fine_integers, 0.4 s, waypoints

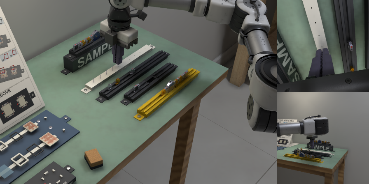R 733 -207 864, 0 -1 -100, -97 24 -1, 2. Camera 227 855 1688, 29 -72 -63, -90 -42 7
73328,-20715,86369,19394,-24673,155,210

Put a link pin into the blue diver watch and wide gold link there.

68077,-19037,89041,19392,-24631,215,21
